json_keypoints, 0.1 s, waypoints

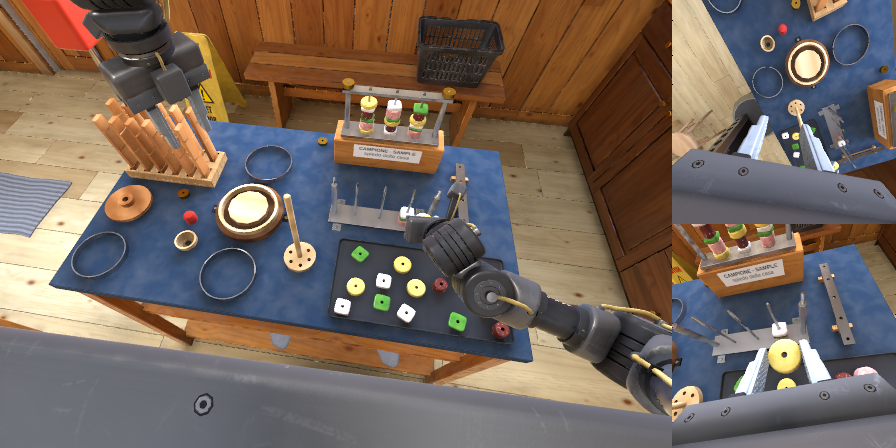R 522 -142 158, 70 3 -71, 4 -100 0, 43. L 466 279 421, 0 0 -100, 78 -62 0, 44. Base. Head 7 58. Camera 118 8 757, 53 6 -85, 12 -99 0
{"right": {"points": [438.2, -146.0, 243.9, 521.0, -110.7, 158.5, 523.8, -173.8, 158.4]}, "left": {"points": [466.3, 279.3, 541.1, 491.4, 259.4, 421.1, 441.1, 299.4, 421.2]}, "base": [0.0, 0.0, 0.000], "head": [0.122, 1.012]}

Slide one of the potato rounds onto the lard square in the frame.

{"right": {"points": [484.9, -130.1, 262.5, 569.9, -104.4, 177.5, 569.2, -157.9, 177.5]}, "left": {"points": [466.0, 278.8, 541.2, 491.2, 259.2, 421.1, 441.0, 299.5, 421.3]}, "head": [0.107, 1.005]}
